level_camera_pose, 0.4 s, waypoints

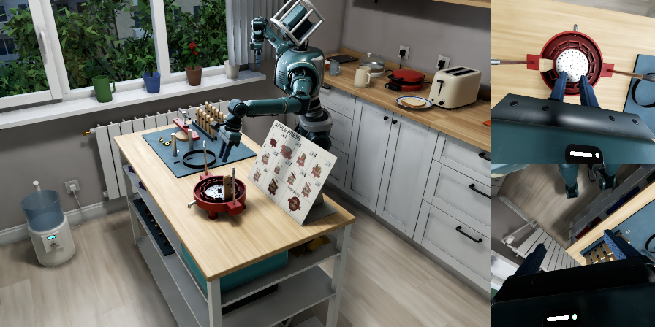R 65 640 2303, 1 100 0, 1 0 -100, 110. L -97 777 1432, -30 94 -14, -40 1 92, 25. Base. Camera 1000, 0 49 87, 100 1 0
R516660826501600500501500400110 L476694608470594486460501592025 B500500500

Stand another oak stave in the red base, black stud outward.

L467696645470595496487501599025
